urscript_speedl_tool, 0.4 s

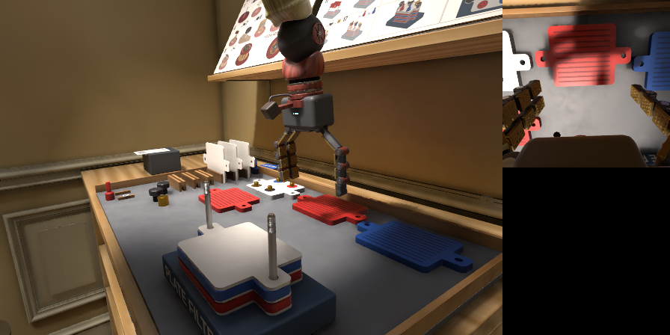R 115 180 582, 9 99 5, 53 -1 -85, 132. Camera 252, -1 23 97, 100 4 0

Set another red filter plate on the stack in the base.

speedl(in_tool([0.012, -0.008, 0.004, 0.00, 0.04, 0.00]), a=5)
rq_move(0)
